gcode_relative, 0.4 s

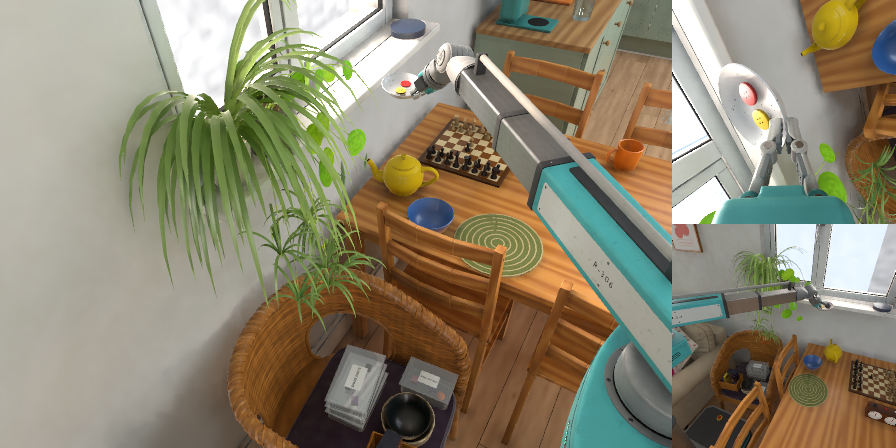R 738 -611 480, 62 -26 -74, -68 29 -67, 2. Camera 212 504 1194, 43 -57 -70, -84 -54 -7

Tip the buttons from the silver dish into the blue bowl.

G91 G1 X-42.9 Y14.5 Z-7.6 A1.3 B3.1 C-16.0 S0.3
